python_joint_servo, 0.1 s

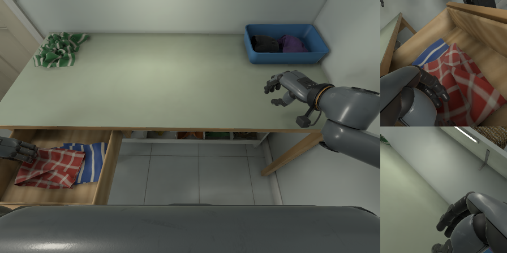R joints -31 88 -1 138 12 -23 65, 478 -263 941, 34 12 -93, 87 33 36, 21, tips 17 28 123, 25 65 125, 6 65 125, -14 65 121. L joints 23 61 -12 27 93 -98 -135, 338 646 728, -1 3 -100, -1 100 3, 32, tips 17 -23 123, 26 -71 125, 6 -71 124, -15 -70 121. Torso joints 632. Base. Head 0 60. Camera 117 0 1370, 50 0 -87, 0 -100 0
right.servo_j([-0.536, 1.542, -0.016, 2.400, 0.211, -0.394, 1.127])
right.gripper.move(0.021)
right.move_thumb(0.017, 0.028, 0.123)
right.move_index(0.025, 0.065, 0.125)
right.move_middle(0.006, 0.065, 0.125)
right.move_ring(-0.014, 0.065, 0.121)
left.servo_j([0.402, 1.071, -0.215, 0.471, 1.616, -1.718, -2.361])
left.gripper.move(0.032)
left.move_thumb(0.017, -0.023, 0.123)
left.move_index(0.026, -0.071, 0.125)
left.move_middle(0.006, -0.071, 0.124)
left.move_ring(-0.015, -0.070, 0.121)
torso.move(0.632)
base.move(0.000, 0.000, 0.000)
head.move(0.002, 1.051)

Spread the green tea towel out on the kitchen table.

right.servo_j([-0.538, 1.543, -0.013, 2.400, 0.212, -0.394, 1.129])
right.move_thumb(0.017, 0.028, 0.124)
right.move_ring(-0.014, 0.066, 0.121)
left.servo_j([0.217, 1.145, -0.110, 0.738, 1.693, -1.710, -2.200])
left.move_index(0.025, -0.071, 0.125)
